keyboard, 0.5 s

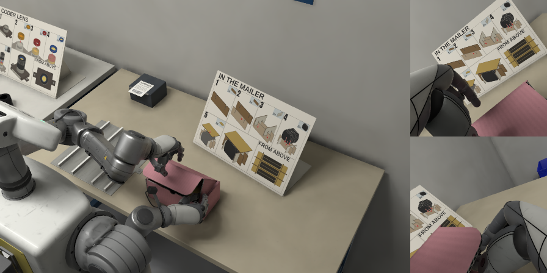R -25 1153 948, 34 38 86, 93 1 -37, 0, tips 17 42 134, 18 57 135, 7 48 68, -11 47 60. L -115 1057 995, 8 99 13, -60 15 -79, 32, tips 13 -17 134, 17 -84 136, 7 -47 80, -11 -43 71. Base. Camera 1257, -1 68 73, 100 1 0

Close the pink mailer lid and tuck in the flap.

R> thumb 0 -5 2 index -1 6 2 L> d1 f16 i1 e1 l1
